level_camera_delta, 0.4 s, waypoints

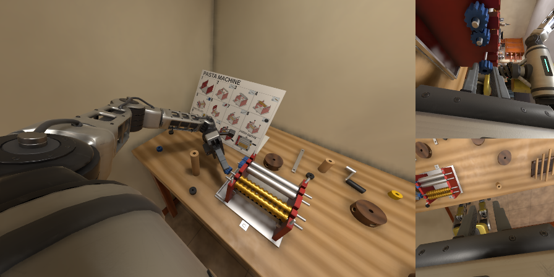R 371 56 24, 0 100 0, 77 0 -64, 31. L 60 383 277, 33 17 -93, -20 -95 -24, 23. Base. Head 40 42. Camera 1322, 0 67 74, 100 0 0

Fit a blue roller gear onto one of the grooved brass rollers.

R500500499 L499503493500501500477 B500500500
